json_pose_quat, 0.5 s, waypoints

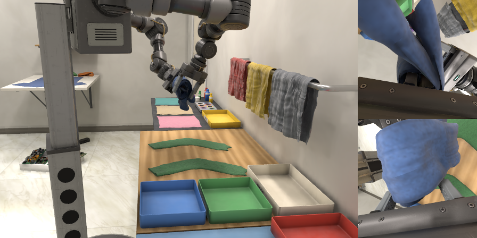R 382 -51 288, -41 17 -90, 91 3 -41, 76. L 384 -24 307, -5 -98 -18, 58 -17 80, 4. Base. Camera -136 -1211 537, 38 88 -28, 92 -39 1
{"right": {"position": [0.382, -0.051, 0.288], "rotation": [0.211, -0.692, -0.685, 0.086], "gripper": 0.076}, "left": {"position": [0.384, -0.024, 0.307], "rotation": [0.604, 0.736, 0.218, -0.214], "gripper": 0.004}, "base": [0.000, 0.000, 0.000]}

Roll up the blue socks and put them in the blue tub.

{"right": {"position": [0.381, -0.050, 0.288], "rotation": [0.210, -0.692, -0.685, 0.086], "gripper": 0.069}, "left": {"rotation": [0.604, 0.736, 0.218, -0.213], "gripper": 0.003}}
